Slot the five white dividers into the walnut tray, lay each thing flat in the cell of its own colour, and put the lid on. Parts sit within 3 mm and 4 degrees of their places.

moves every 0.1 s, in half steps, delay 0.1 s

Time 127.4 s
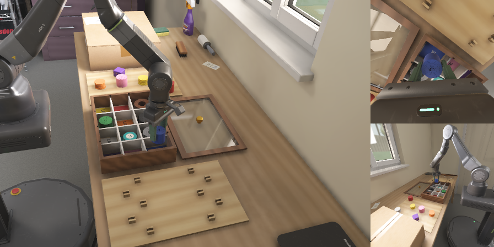C538 R490691471500600500445500416047e437558486

R498542499
R498544499
R497540501
R497530501
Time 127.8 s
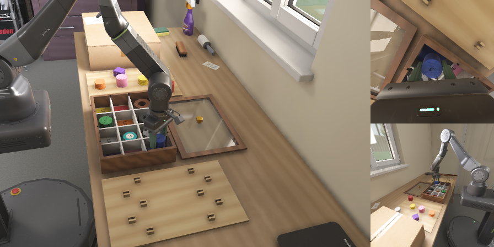C538 R490700471500600500445500416047e442564486

R497522501
R498514499
R498506499
hold
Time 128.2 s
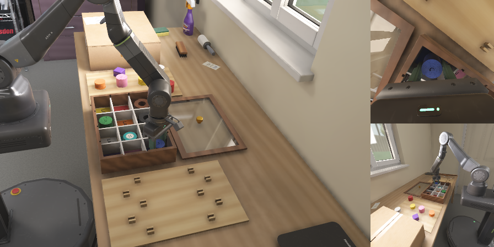C538 R490706471500600500445500416047e446567486

hold
R499498502500500500511
hold
hold
hold
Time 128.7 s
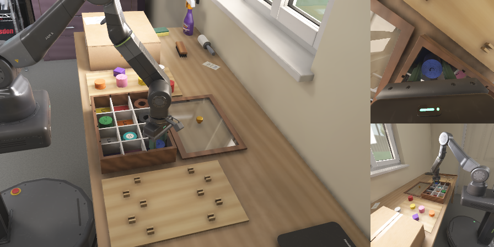C538 R490706471500600500445500416047e446568486

hold
hold
R498488499
R498470499
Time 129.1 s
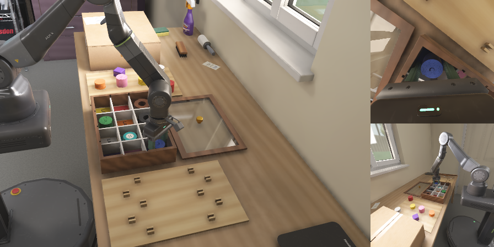C538 R490706471500600500445500416058e446568486

R497444501
R496422505
R498422529
R500440572
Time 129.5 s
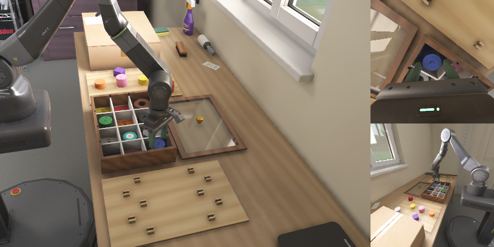C538 R490695471500600500445500416058e439560486

R503466607500496500500
R504488622500494500500
R504500627500494500500
R504502627500494500500
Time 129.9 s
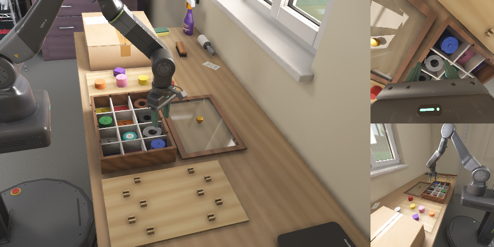C538 R492687491500600500447500415058e434556497

R503502626500492500500
R503502624502492501500
R503502624503492499500
R503502626501492498500
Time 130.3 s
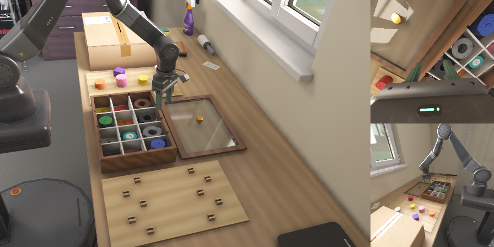C538 R493688519500600499451499413058e433559512

R503502626500492500500
R505504625502492501500
R505504625502492501500
R503502624
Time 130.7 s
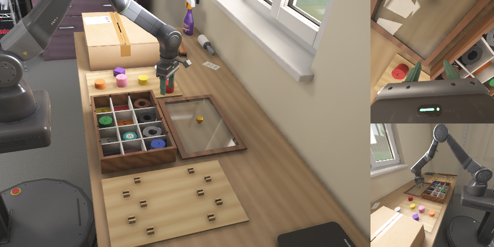C538 R495688546500600499457499410058e432565526

R503502618501496498500
R504502605
R501500581502498501500
R502498554
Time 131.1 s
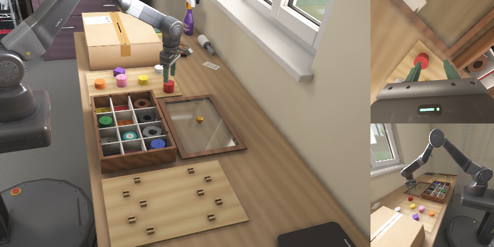C538 R496689572500600499460499408058e430574540

R500498530
R500498511
hold
hold
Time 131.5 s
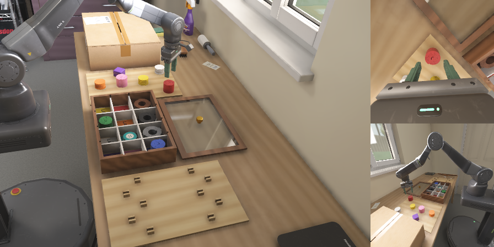C538 R497689580500600500460499408058e430577544

hold
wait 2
R499498496
hold
R499498496
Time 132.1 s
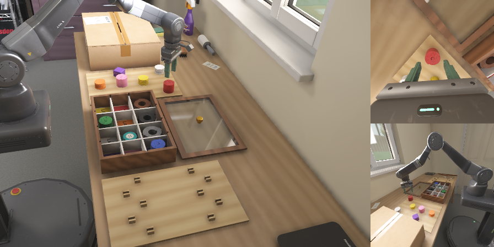C538 R497689580500600500460500408058e430577543

hold
hold
R494522498500500500510
R492548499
R494566500
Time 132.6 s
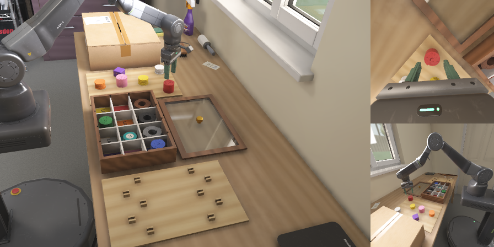C538 R496693579500600500460500408058e431578544

R496568501
R496556499
R499538497
R499516497501500498500
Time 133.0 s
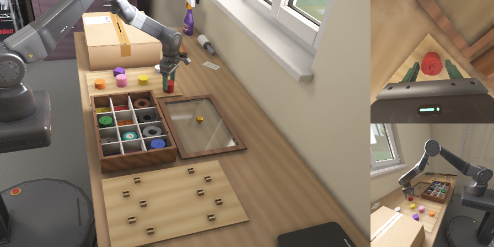C538 R496706580499600500460499408068e434586547

R499504497
hold
hold
R499498497500500500477
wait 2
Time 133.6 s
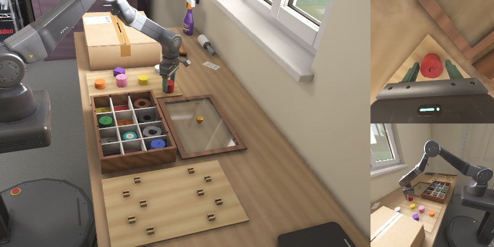C538 R496708580500600500460500408068e434587547

hold
hold
hold
hold
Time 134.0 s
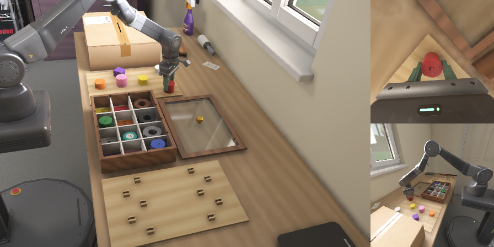C538 R496708580500600500460500408048e434587547

hold
R498494499500500500497
R498476499
R499450497
R494418492
